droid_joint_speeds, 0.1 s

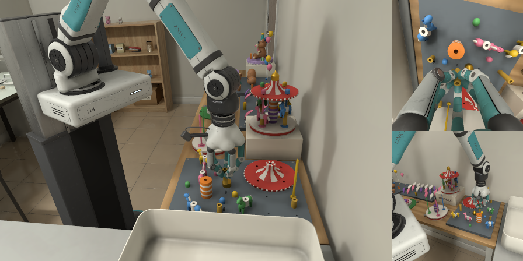R joints -8 36 108 0 36 -66, 570 69 79, 1 0 -100, 27 96 0, 8, tips 0 -13 146, 11 -4 146, 7 9 147, -7 10 146, -12 -4 147. Torso joints 722. Base. Camera 908 -453 533, -56 68 -46, 79 61 -7

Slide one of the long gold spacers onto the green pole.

[-0.28, -0.52, 0.41, 0.00, 0.09, 0.37, 1.00, 0.000, 0.000, 0.000, 0.000, 0.000, 0.000, 0.000, 0.000, 0.000, 0.000, 0.000, 0.000, 0.000, 0.000, 0.000, 0.000, 0.000, 0.000, 0.00]
